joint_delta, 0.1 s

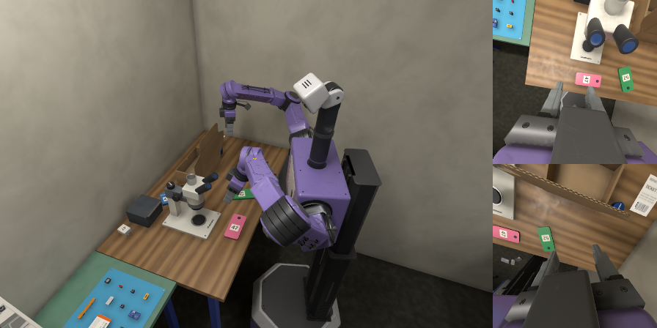R joints 152 83 50 112 -25 -134 65, 412 -399 300, 3 2 -100, 23 -97 -1, 66. L joints 154 35 64 133 -41 -75 90, 356 57 305, 36 -10 -93, -28 -96 0, 45. Torso joints 740. Base. Camera 263 822 1084, 4 -77 -63, -100 -6 2

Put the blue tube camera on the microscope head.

R489563515415443481211500 L494535491510671400463500 B500500500
